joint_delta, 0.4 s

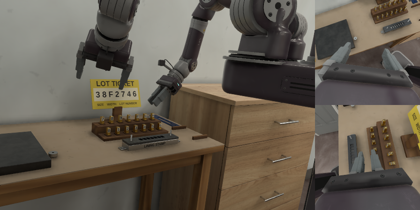R joints 13 53 22 93 88 44 17, 491 -128 926, 28 65 -71, 92 -40 -1, 22. L joints 44 17 32 116 81 43 7, 393 297 1056, 53 -43 -73, -76 -62 -19, 94. Torso joints 819. Base. Camera -81 825 1147, 49 -85 -21, -85 -52 10

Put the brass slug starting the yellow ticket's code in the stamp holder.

R468582484413522501521500 L500501500499500500501500
